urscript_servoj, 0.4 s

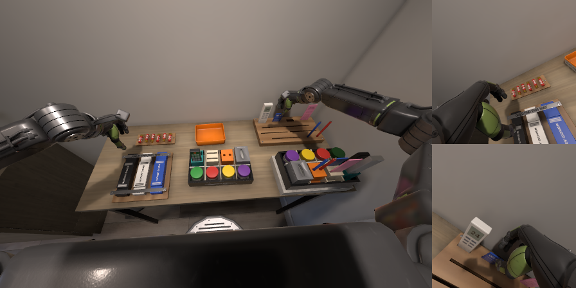R joints 82 55 -99 75 69 -37 32, 624 -370 119, 6 1 -100, 100 2 6, 22, tips 15 28 124, 24 65 125, 7 65 125, -10 40 66, -21 39 60. L joints 72 77 -76 132 50 -77 72, 422 312 202, 0 0 -100, -97 -25 0, 57, tips 15 -10 124, 24 -83 126, 7 -83 125, -10 -41 66, -22 -39 60. Torso joints 465. Base. Head -3 56. Camera 94 -4 622, 56 -3 -83, -6 -100 0
servoj([1.4327, 0.9562, -1.7332, 1.3042, 1.2049, -0.6395, 0.5588]) # right
rq_move(197) # right
set_thumb([0.015, 0.028, 0.124]) # right
set_index([0.024, 0.065, 0.125]) # right
set_middle([0.007, 0.065, 0.125]) # right
set_ring([-0.010, 0.040, 0.066]) # right
set_little([-0.021, 0.039, 0.060]) # right
servoj([1.2611, 1.3459, -1.3301, 2.2954, 0.8650, -1.3509, 1.2646]) # left
rq_move(103) # left
set_thumb([0.015, -0.010, 0.124]) # left
set_index([0.024, -0.083, 0.126]) # left
set_middle([0.007, -0.083, 0.125]) # left
set_ring([-0.010, -0.041, 0.066]) # left
set_little([-0.022, -0.039, 0.060]) # left
set_torso([0.465])
set_base([0.000, 0.000, 0.0000])
set_head([-0.0598, 0.9726])

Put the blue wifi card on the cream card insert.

servoj([1.3674, 0.9133, -1.7316, 1.2289, 1.2114, -0.5889, 0.5404]) # right
rq_move(225) # right
set_thumb([0.016, 0.036, 0.123]) # right
set_index([0.023, 0.059, 0.124]) # right
set_middle([0.007, 0.060, 0.124]) # right
set_ring([-0.010, 0.040, 0.065]) # right
set_little([-0.021, 0.039, 0.059]) # right
set_thumb([0.015, -0.011, 0.124]) # left
set_little([-0.021, -0.039, 0.060]) # left
set_base([0.000, 0.000, 0.0001])
set_head([-0.0600, 0.9715])
